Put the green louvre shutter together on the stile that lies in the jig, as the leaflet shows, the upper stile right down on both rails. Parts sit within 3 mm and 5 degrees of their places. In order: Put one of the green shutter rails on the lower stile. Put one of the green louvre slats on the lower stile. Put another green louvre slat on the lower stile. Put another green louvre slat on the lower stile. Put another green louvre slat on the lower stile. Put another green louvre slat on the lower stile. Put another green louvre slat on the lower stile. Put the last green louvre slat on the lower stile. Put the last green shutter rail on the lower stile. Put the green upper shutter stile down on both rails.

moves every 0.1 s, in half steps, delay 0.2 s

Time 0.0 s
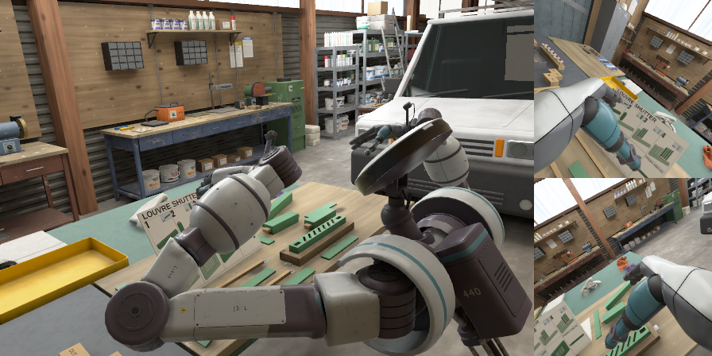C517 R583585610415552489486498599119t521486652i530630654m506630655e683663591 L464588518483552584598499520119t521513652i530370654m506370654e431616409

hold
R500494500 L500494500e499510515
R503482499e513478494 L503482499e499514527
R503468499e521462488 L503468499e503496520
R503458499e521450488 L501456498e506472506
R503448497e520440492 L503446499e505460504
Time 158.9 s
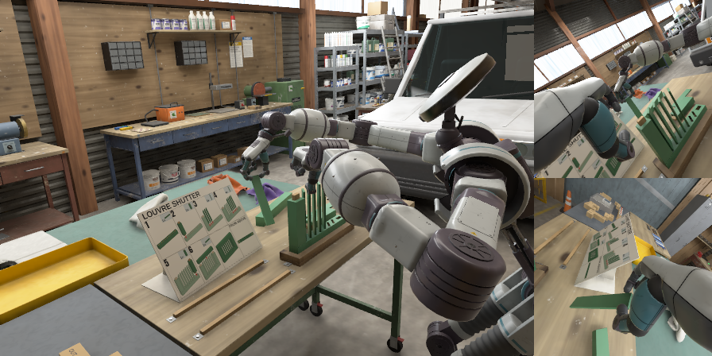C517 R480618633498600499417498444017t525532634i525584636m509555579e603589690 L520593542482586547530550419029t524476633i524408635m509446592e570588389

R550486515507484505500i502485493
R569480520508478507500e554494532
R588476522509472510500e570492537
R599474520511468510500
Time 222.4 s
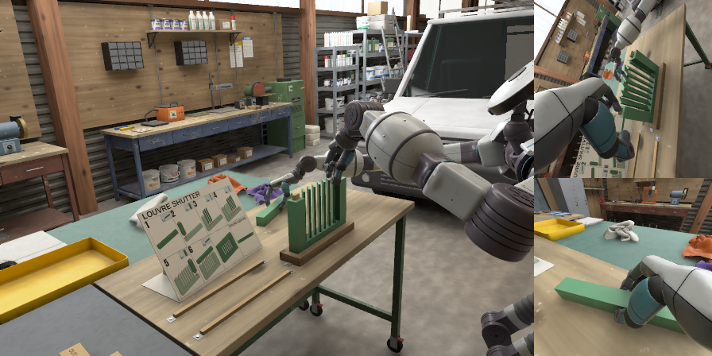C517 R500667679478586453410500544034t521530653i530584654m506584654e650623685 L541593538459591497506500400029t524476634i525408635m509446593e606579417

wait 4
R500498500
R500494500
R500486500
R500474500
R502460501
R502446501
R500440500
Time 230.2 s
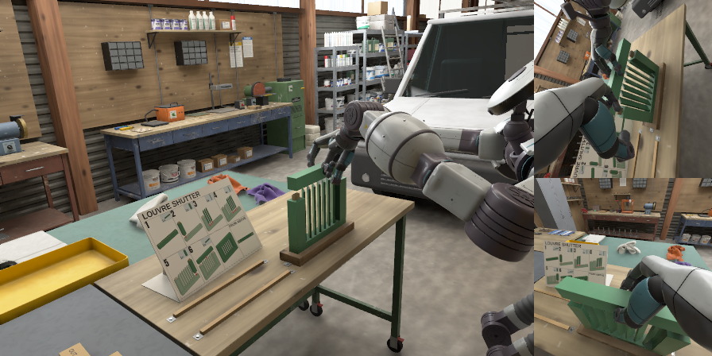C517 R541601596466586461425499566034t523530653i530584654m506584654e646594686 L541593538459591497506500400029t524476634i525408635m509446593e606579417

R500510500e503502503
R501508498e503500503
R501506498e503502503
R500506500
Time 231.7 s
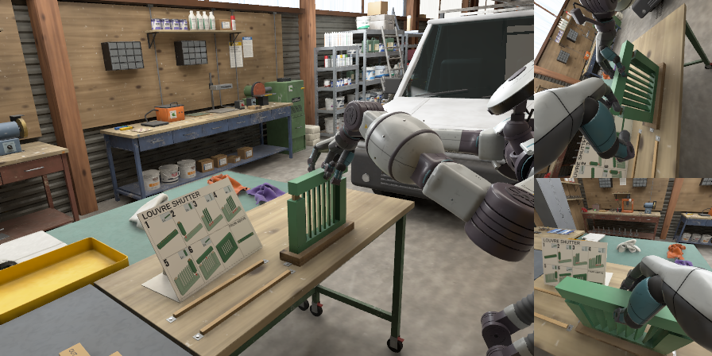C517 R541604596466586461425500566034t522529653i530584654m506584654e646595687 L541593538459591497506500400029t524476634i525408635m509446593e606579417

R495496496
hold
hold
hold
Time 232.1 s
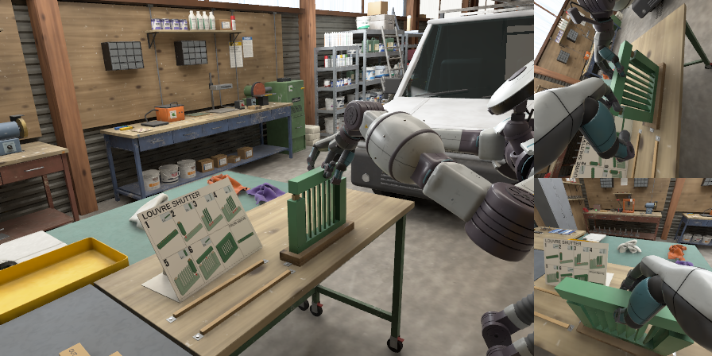C517 R541603596466586461424500565034t522529653i530584654m506584654e646595686 L541593538459591497506500400029t524476634i525408635m509446593e606579417

hold
R498498499500502500500
hold
R498498499500502500500
hold
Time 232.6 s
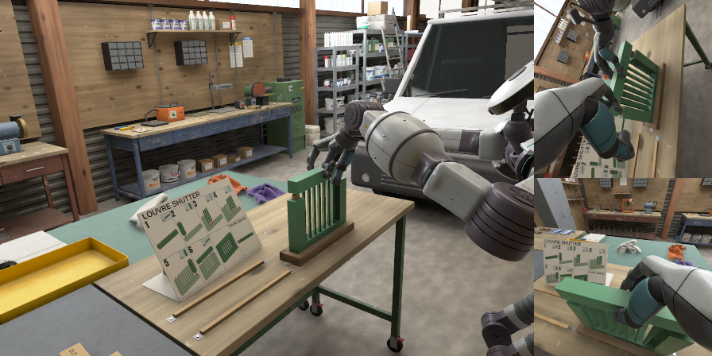C517 R540603596466586461425500566034t522529653i530584654m506584654e645595686 L541593538459591497506500400029t524476634i525408635m509446593e606579417

R500498500
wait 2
R502496501
R502492501
R500488500
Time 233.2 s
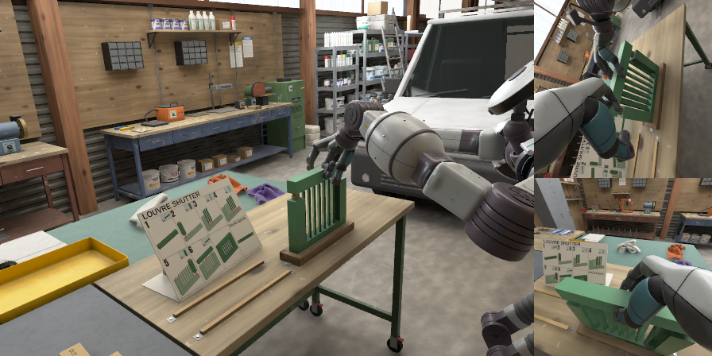C517 R540603596466586461425500566034t522529653i530584654m506584654e645595686 L541593538459591497506500400029t524476634i525408635m509446593e606579417

R500490500
R500494500
hold
hold
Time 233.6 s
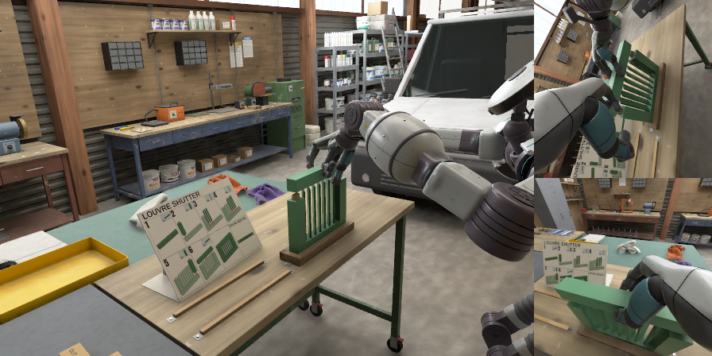C517 R540601596466586461425500566034t522529653i530584654m506584654e645594685 L541593538459591497506500400029t524476634i525408635m509446593e606579417

R500506500
R500512500
R500514500
R500510500
R502508501e503500503
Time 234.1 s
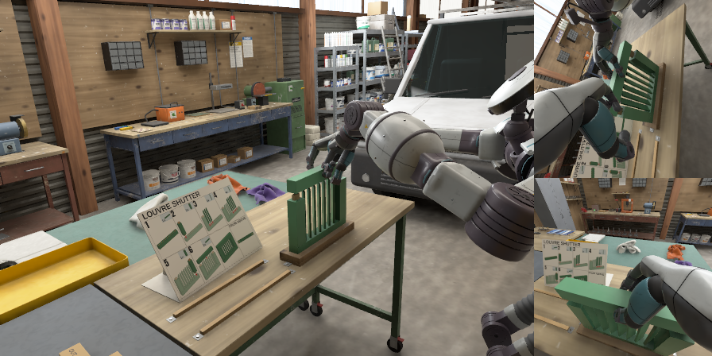C517 R540603596466586461425500566034t522529653i530584654m506584654e645595686 L541593538459591497506500400029t524476634i525408635m509446593e606579417

R502508501e503500503
R502506501e503502503
R500506500e500502500
Re500502500
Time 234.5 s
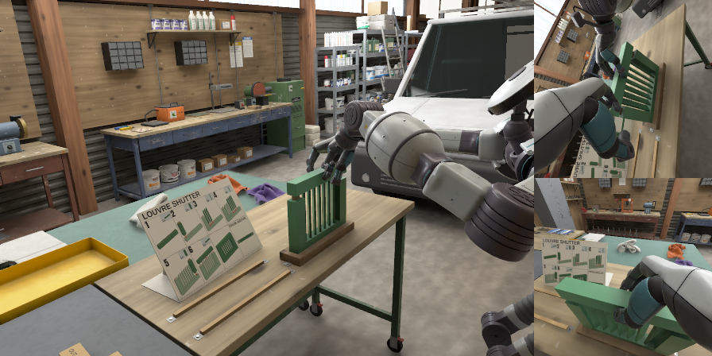C517 R540605596466586461425500566034t522529653i530584654m506584654e646596686 L541593538459591497506500400029t524476634i525408635m509446593e606579417

hold
hold
hold
R502502501
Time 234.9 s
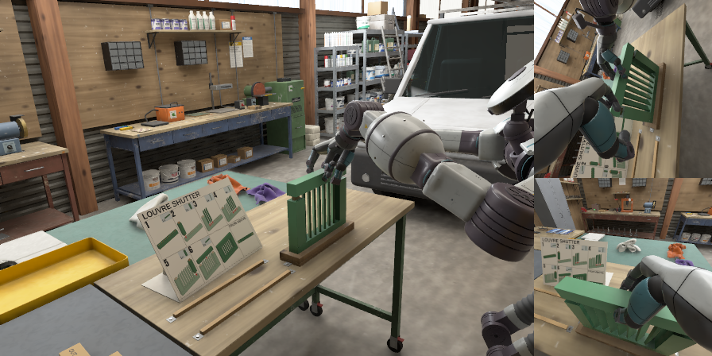C517 R540606596466586461425500566034t522529653i530584654m506584654e646596686 L541593538459591497506500400029t524476634i525408635m509446593e606579417

R500506500501500498500
R500514500503500499500
R500518500503500499500
R500516500
R499510502
